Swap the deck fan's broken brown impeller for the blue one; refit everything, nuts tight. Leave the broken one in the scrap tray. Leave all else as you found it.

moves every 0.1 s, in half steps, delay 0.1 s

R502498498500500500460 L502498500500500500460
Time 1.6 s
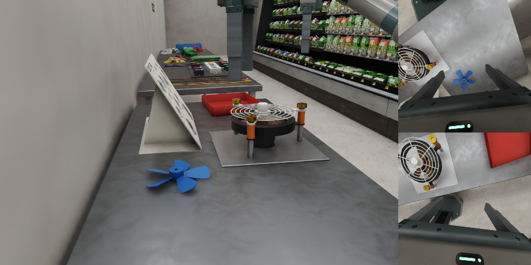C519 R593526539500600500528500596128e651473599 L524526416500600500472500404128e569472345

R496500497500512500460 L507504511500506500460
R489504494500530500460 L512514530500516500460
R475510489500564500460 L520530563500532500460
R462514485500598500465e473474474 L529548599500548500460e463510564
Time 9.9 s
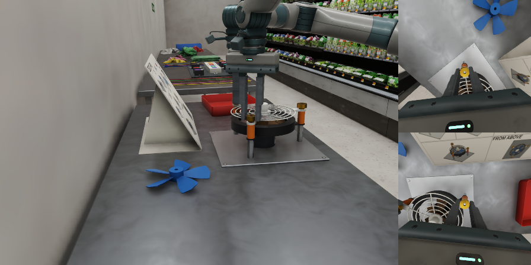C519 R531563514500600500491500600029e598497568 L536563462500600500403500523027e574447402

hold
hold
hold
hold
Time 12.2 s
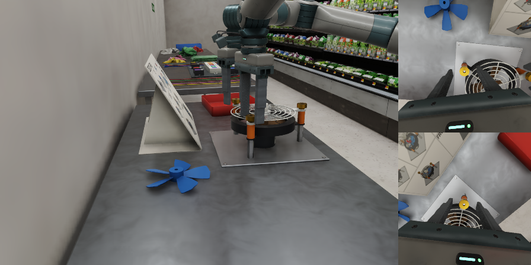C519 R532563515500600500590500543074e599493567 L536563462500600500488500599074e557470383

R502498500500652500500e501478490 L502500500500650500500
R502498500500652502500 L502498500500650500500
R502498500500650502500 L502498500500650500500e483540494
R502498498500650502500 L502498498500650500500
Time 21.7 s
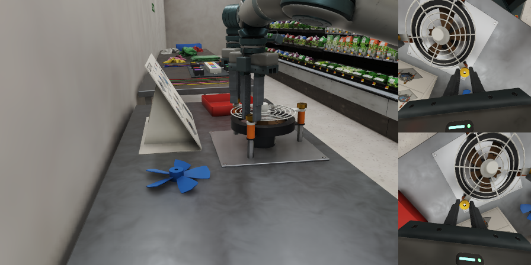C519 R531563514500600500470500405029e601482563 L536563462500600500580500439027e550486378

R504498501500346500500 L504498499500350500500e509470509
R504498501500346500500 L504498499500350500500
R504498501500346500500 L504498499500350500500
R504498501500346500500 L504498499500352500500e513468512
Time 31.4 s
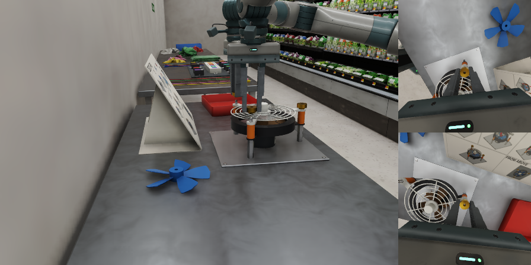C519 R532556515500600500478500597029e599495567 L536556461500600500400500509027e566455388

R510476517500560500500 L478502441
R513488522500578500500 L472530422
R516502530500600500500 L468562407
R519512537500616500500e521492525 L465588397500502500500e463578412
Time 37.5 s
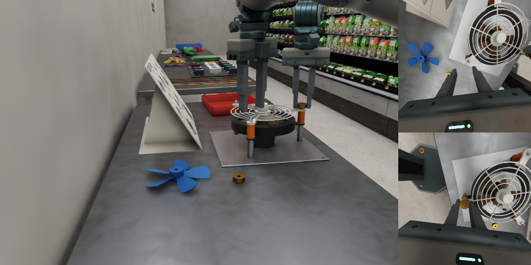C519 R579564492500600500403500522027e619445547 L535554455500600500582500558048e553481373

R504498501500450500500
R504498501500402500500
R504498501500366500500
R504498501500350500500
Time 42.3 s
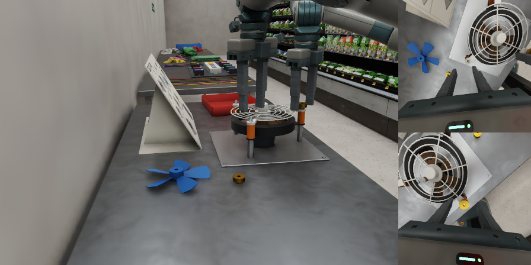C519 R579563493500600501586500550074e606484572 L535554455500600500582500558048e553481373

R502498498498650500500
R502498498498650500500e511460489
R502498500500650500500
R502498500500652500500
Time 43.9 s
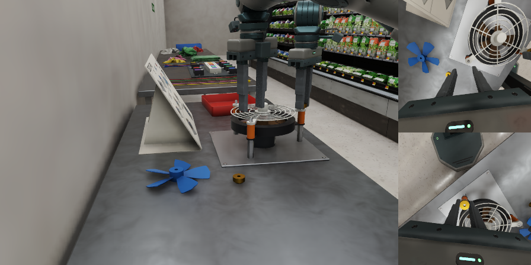C519 R579563492500600499434500425027e615458560 L535554455500600500582500558048e553481372

R504498503502492500500
R504498503502450500500
R504498503502402500500
R504498503502364500500e480552532
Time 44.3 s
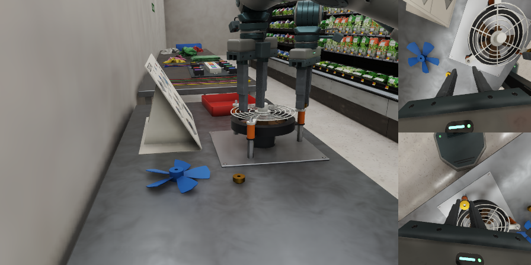C519 R579563492500600500452500412027e614460562 L535554455500600500582500558048e553481373

R504498503502348500500
R504498503500344500500e482554530
R504498503500342500500
R504498503500342500500
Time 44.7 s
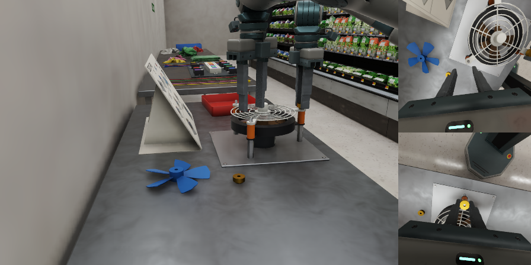C519 R579563492500600500536500407027e611469567 L535554455500600500582500558048e553481372

R504498503500342500500e483554522
R504498501500342500500
R504498501500342500500
R504498501500342500500e486548516
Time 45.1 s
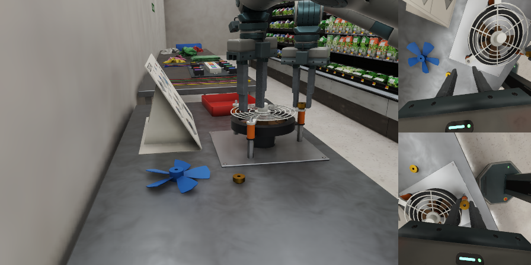C519 R579563492500600500595500469027e608477570 L535554455500600500582500558048e553481372

R504498501500342500500
R504498501500344500500
R504498501500346500500e488544513
R506498501500348500500
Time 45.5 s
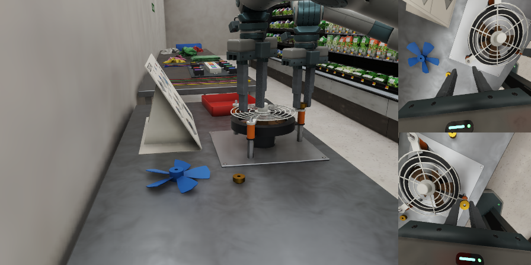C519 R579563492500600500584500554027e606484572 L535554455500600500582500558048e553481372

R506498501500350500500
R506498501500350500500e491540509
R506498501500350500500
R506498501500350500500e491536505
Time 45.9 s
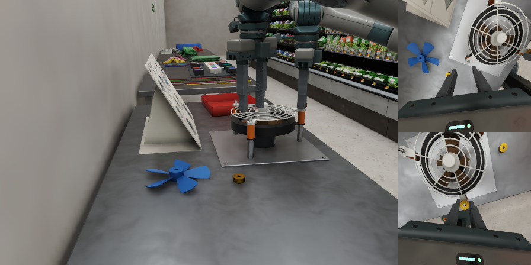C519 R579563492500600500515500599027e604490573 L535554455500600500582500558048e553481372

R506498501500350500500
R506498503500350500500e492536503
R506498503500350500500
R506498503500374500500
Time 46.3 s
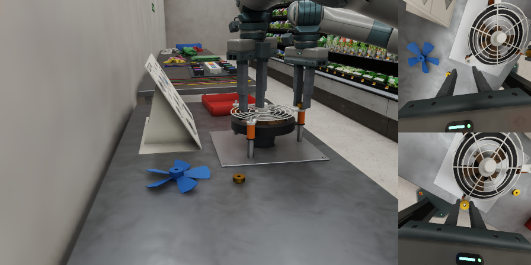C519 R579563492500600500436500577027e603496573 L535554455500600500582500558048e553481372

R506498503500420500500
R506498503500462500500
hold
hold
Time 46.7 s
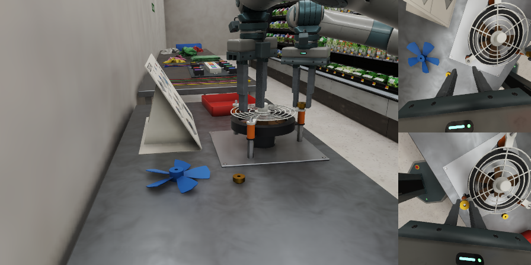C519 R579563492500600500414500550027e602499574 L535554455500600500582500558048e553481372

hold
R504498501
hold
hold
hold
R502498500
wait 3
R502498500500500500513
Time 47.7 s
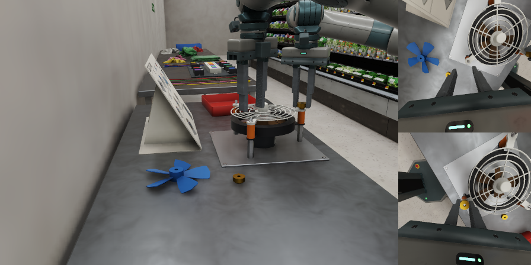C519 R579563492500600500413500550027e602499573 L535554456500600500582500558048e553481373

hold
R502498500500500500533
R504498501500530500500
R506498503500576500500
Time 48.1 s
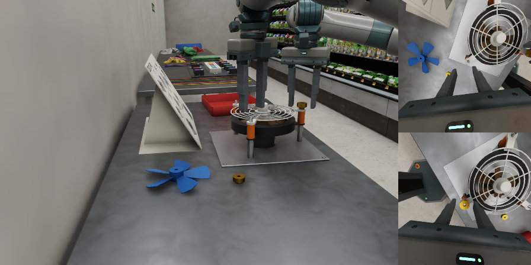C519 R579563492500600500414500550074e602499573 L535554456500600500582500558048e553481373

R506498503500618500500e508476501
R504498503500640500500
R502498500500648500500
R502498500500650500500e508468497
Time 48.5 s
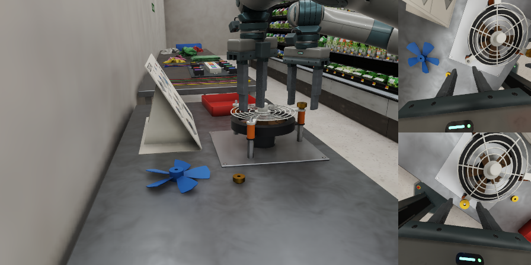C519 R579563493500600500460500592073e603494574 L535554456500600500582500558048e553481372

R502500498500650500500
R502498500500650500500e511462495
R502498500500650500500
R502498500500650502500
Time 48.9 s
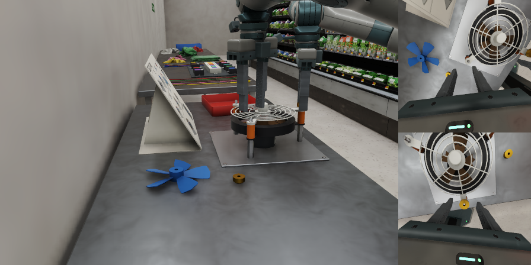C519 R579563492500600500543500590073e605488573 L535554455500600500582500558048e553481372

R502498498500652502500e511464495
R502498498500652502500
R502498500500652500500e511460491
R502498500498650500500
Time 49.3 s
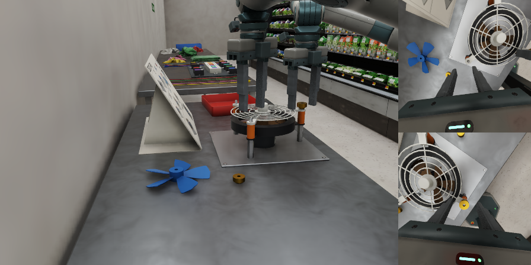C519 R579563492500600500596500527073e607482571 L535554456500600500582500558048e553481372

R502498500498650500500
R502498500500650500500e512460487
R502498500500650500500
R502498498500652500500
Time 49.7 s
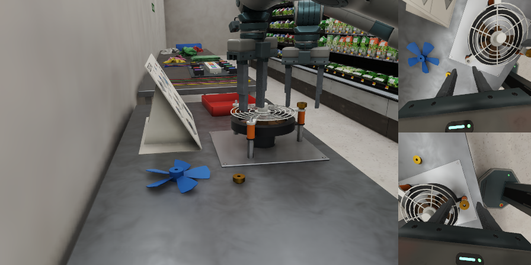C519 R579563493500600500583500445073e609475569 L535554456500600500582500558048e553481373

R502498498500652502500e515454480
R502498500500652502500
R502498500500650500500e516448472
R502498500500650500460
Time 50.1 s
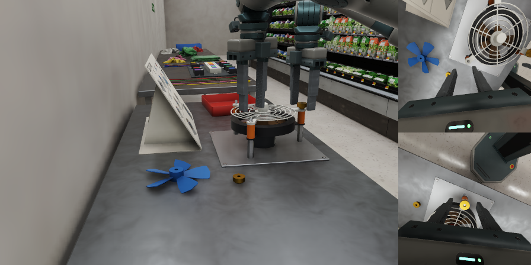C519 R579563492500600500513500401073e612467566 L535554455500600500582500558048e553481373

R502498500500620500460
R502498500500574500460
R502498500500534500467
hold
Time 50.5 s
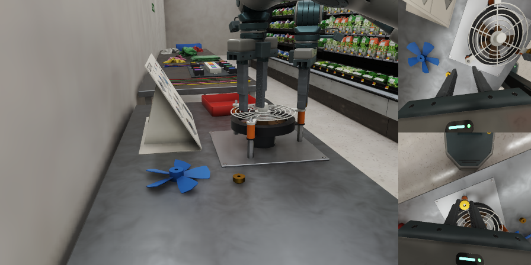C519 R579563492500600500452500412027e613462563 L535554455500600500582500558048e553481373

R504498503500472500500
R504498503500422500500
R504498503500376500500e483546524
R504498503500354500500
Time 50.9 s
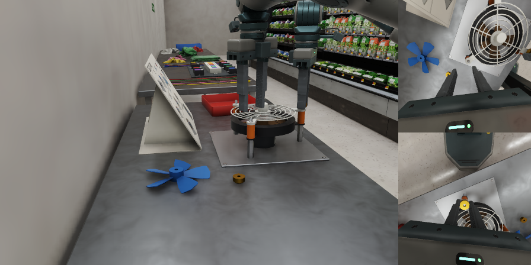C519 R579563492500600500472500404027e612465565 L535554455500600500582500558048e553481372

R504498503500346500500
R502498502500344500500e483554524
R502498502500342500500
R504498501500342500500
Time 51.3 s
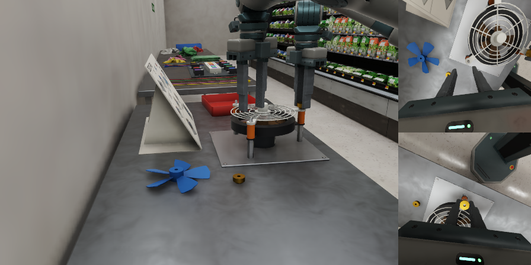C519 R579563492500600500555500416027e609473569 L535554455500600500582500558048e553481372

R504498501500342500500e484550516
R504498501500344500500
R504498501500344500500
R504498501500348500500e488544513
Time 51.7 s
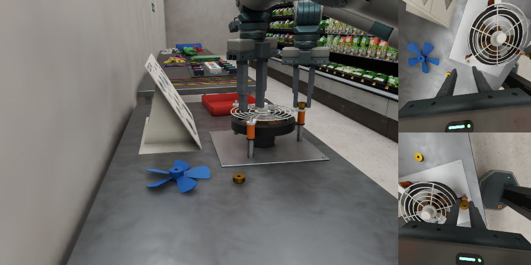C519 R579563492500600500599500490027e607481571 L535554455500600500582500558048e553481372

R504498501500348500500
R504498501500350500500
R506498501500350500500e489542509
R506498501500350500500
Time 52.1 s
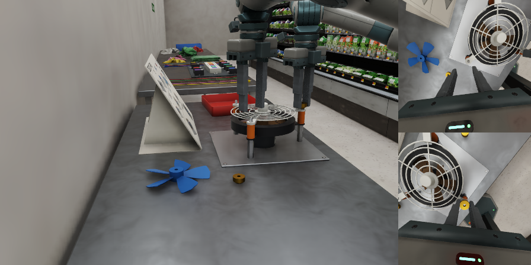C519 R579563492500600500573500569027e605488573 L535554455500600500582500558048e553481372

R506498501500350500500e491536507
R506498501500350500500
R506498501500350500500e492534503
R506498501500350500500
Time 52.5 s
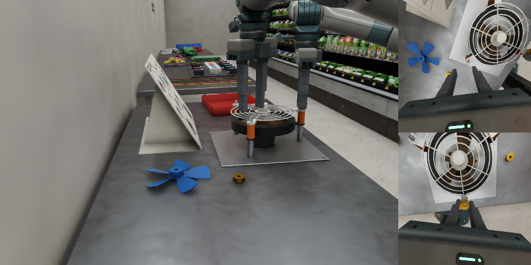C519 R579563492500600500496500600027e603494573 L535554455500600500582500558048e553481372

R506498503500350500500
R506498503500350500500e493536505
R506498503500358500500
R506498503500398500500
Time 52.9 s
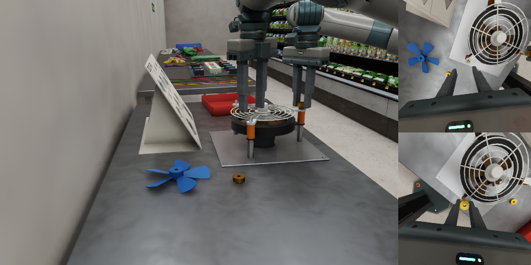C519 R579563492500600500423500563027e602499574 L535554455500600500582500558048e553481372

R506498503500444500500
R506498503500478500500
hold
hold
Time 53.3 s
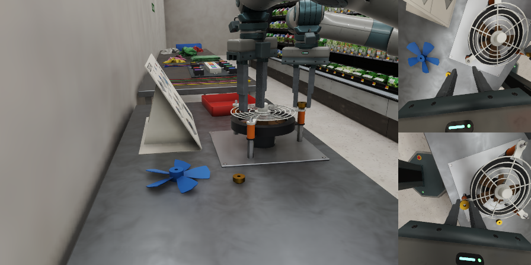C519 R579563492500600500406500533027e602501574 L535554455500600500582500558048e553481372

hold
R504498501
hold
hold
hold
R502498500500500500500
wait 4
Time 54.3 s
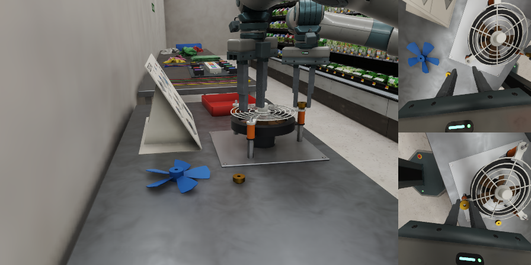C519 R579563492500600500405500533027e602501573 L535554455500600500582500558048e553481373

hold
hold
hold
R502498500500500500513
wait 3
R502498500500506500534
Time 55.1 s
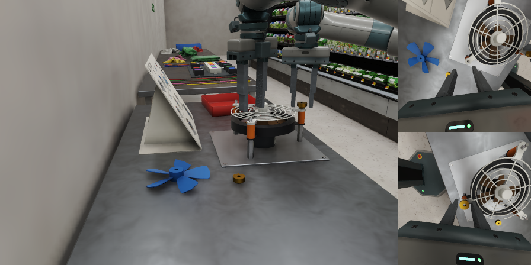C519 R579563492500600500405500533040e602501573 L535554456500600500582500558048e553481373

R504498501500540500500
R506498503500582500500
R506498503500618500500e508478503
R504498503500638500500
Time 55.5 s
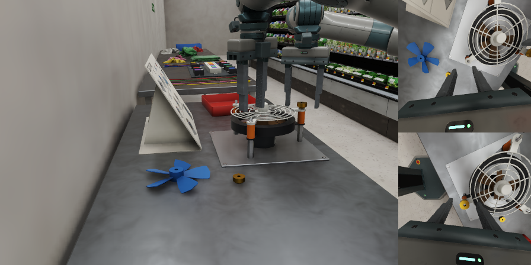C519 R579563492500600500418500557074e602499574 L535554456500600500582500558048e553481372

R502498500500646500500e508468499
R502498500500650500500
R502498500500650500500e508468497
R502498498500650500500
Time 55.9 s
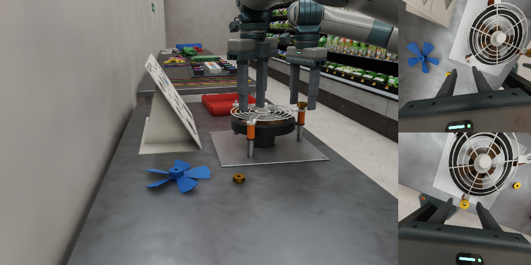C519 R579563493500600500485500599074e604493573 L535554455500600500582500558048e553481372

R502498500500650500500e509466495
R502498498500652502500
R502498500500652502500e511464495
R504498501500652500500
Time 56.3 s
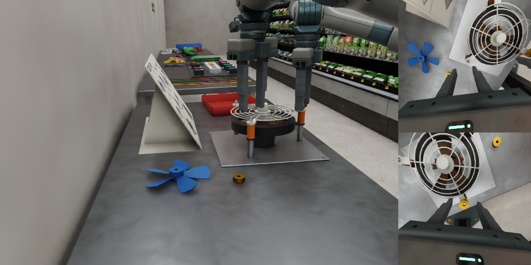C519 R579563492500600500565500576074e605487572 L535554455500600500582500558048e553481372

R502498500498650500500e511464493
R502498500498650500500
R502498500500650502500
R502498500500650500500e512460487
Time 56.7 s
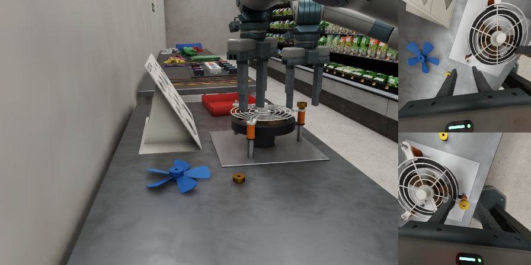C519 R579563493500600500600500501074e607481571 L535554456500600500582500558048e553481373

R502498498500652500500
R502498498500652500500
R502498500500652502500e513456481
R502498500500650502500
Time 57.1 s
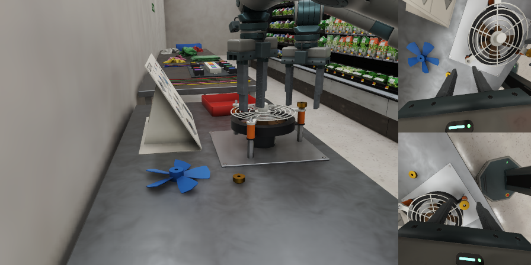C519 R579563492500600500566500425074e609474569 L535554455500600500582500558048e553481372

R502498500500650502500
R502498500500648500460e513454476
R502498500500616500460
R502498500500570500460
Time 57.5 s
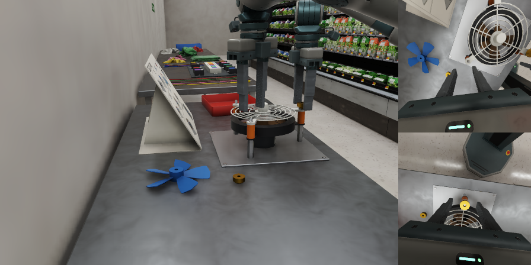C519 R579563492500600500487500401051e612466565 L535554456500600500582500558048e553481373

R502498500500532500465
hold
hold
R504498503500498500500
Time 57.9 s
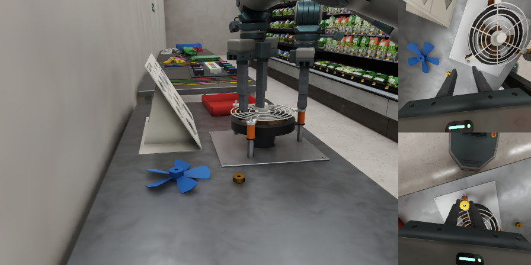C519 R579563492500600500466500406027e612465564 L535554455500600500582500558048e553481372

R504498503500464500500
R504498503500418500500
R504498503500380500500e485544520
R502498502500360500500
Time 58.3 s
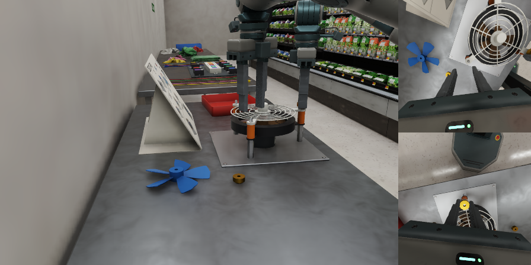C519 R579563492500600500491500400027e611468566 L535554455500600500582500558048e553481372

R502496502500352500500
R502496500500350500500e483550520
R502496500500350500500
R504496501500350500500
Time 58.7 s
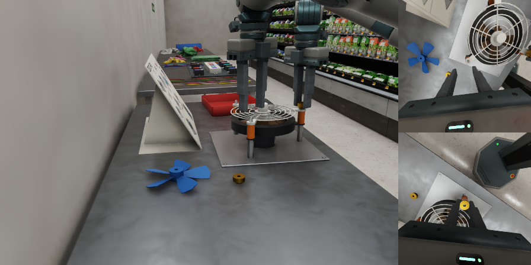C519 R579563492500600500567500426027e609476570 L535554455500600500582500558048e553481372

R504496501500350500500e488544515
R504496501500350500500
R504494501500350500500
R504494501500350500500e489540509
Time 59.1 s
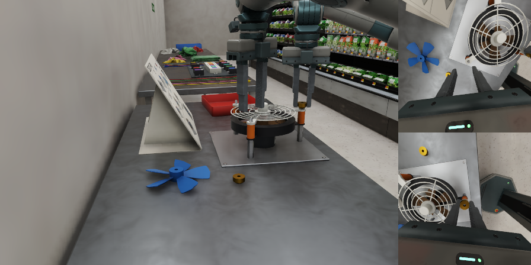C519 R579563492500600500600500502027e607483572 L535554455500600500582500558048e553481372

R504494501500350500500
R504494501500350500500
R506494501500350500500e489538505
R506494501500350500500
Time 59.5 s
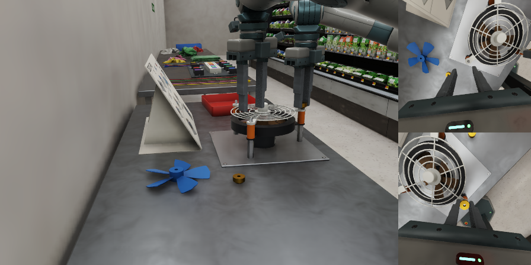C519 R579563492500600500565500576027e605490573 L535554455500600500582500558048e553481372

R506492501500350500500
R506492501500350500500e492534503
R506492501500350500500e492530501
R506496501502352500500e490530499
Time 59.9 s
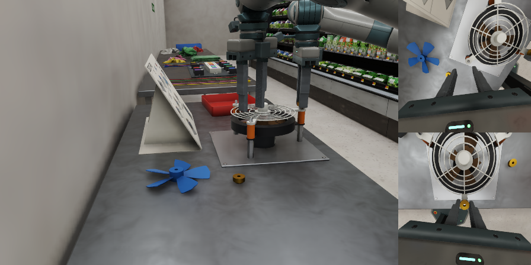C519 R579562492499600500486500599027e603495574 L535554455500600500582500558048e553481372

R506498501502384498500
R506500503502430498500
hold
R506500503500490500500
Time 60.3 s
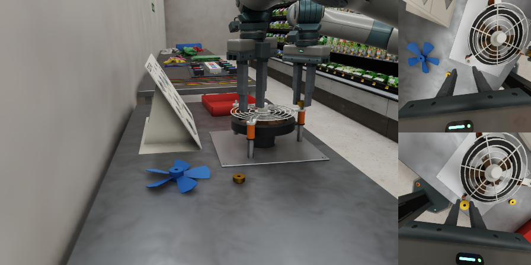C519 R579562492500600500432500573027e602498574 L535554455500600500582500558048e553481372

hold
hold
R506490503
R506480503
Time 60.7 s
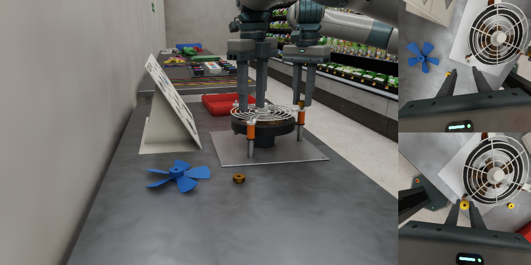C519 R579562492499600499430500572027e603498574 L535554455500600500582500558048e553481372

R506466503
R505458505502504498500
R500462516500510500500
R496472532500518500500 L504498503
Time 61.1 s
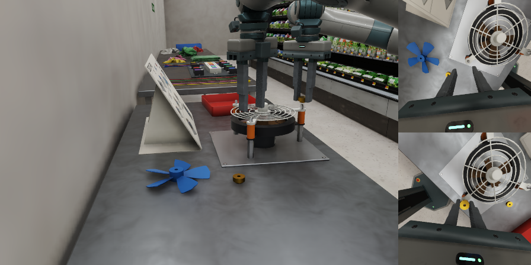C519 R579557493500600500431500572027e604495574 L536554456500600500582500558048e553481373

R493498556500528500500e535502541 L508498517
R492524576500538500500e545516554 L519494539
R489548597500550500500 L533490573
R487566613500558500500 L547488605
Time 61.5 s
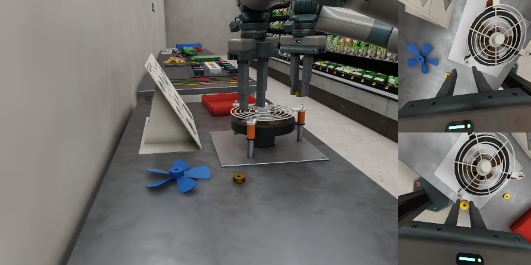C519 R578557502500600500444500583027e610496582 L537554459500600500582500558048e553480377

R483576627500564500500 L557488629
R482582633500568500500 L560492637
R482586633502568500500e576556567 L555506620e504496620
R483590627502566500500e571554558 L544522595e503506595
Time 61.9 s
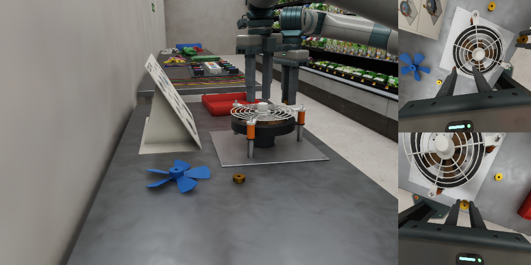C519 R574570522501600499477501597027e622506595 L545552479500600499582500558048e552478398

R486590603502554502500e557550544 L527542556e498518560
R490586575502540502500 L515554526
R494572544502524502500 L505552507502502500500
R497554520 L502540500
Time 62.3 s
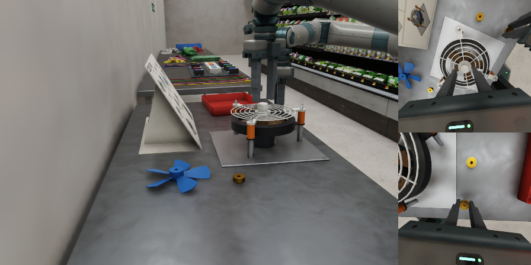C519 R572585539500600500506500600027e630514601 L549559490500600499582500558048e552481405

R499536504 L502522498
R502520500
R502510498
hold
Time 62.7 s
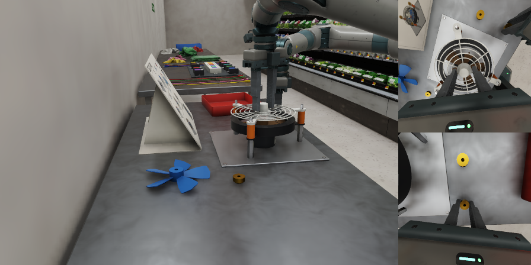C519 R571591541500600500510500600027e631517601 L549563490500600500582500557048e551483405

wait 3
L501498496
L499498494
hold
hold
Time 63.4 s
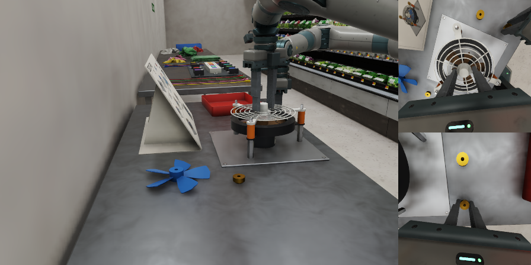C519 R571592541500600500509500600027e631517601 L549563489500600500582500557048e551483405

hold
hold
R500498498500500500518
hold
